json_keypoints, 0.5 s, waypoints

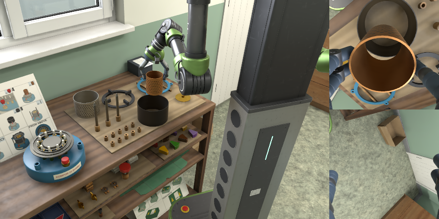R 211 -216 226, 55 3 -84, 84 5 55, 126, tips 0 -75 146, 12 74 147, -12 74 147. L 369 261 233, 0 -1 -100, 23 97 -1, 72, tips 0 44 145, 12 -46 146, -12 -45 147. Base. Camera -818 644 909, 77 -29 -57, -33 -94 3
{"right": {"points": [145.9, -219.0, 326.8, 150.3, -219.1, 186.4, 272.5, -212.3, 266.3], "thumb": [0.0, -74.9, 145.6], "index": [11.5, 73.7, 146.7], "middle": [-11.5, 73.7, 146.7]}, "left": {"points": [369.9, 261.5, 353.0, 380.3, 305.7, 232.7, 358.7, 215.9, 233.3], "thumb": [0.0, 43.8, 145.0], "index": [11.5, -45.8, 146.4], "middle": [-11.5, -45.3, 146.6]}, "base": [0.0, 0.0, 0.000]}

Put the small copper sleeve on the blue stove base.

{"right": {"points": [145.8, -219.1, 326.8, 150.4, -219.1, 186.4, 272.5, -212.4, 266.3], "index": [11.5, 73.6, 146.8], "middle": [-11.5, 73.6, 146.8]}, "left": {"points": [293.1, 458.7, 355.1, 292.7, 497.3, 235.1, 291.7, 419.8, 235.2], "thumb": [0.0, 21.2, 141.2], "index": [11.5, -24.9, 144.4], "middle": [-11.5, -25.4, 144.6]}}
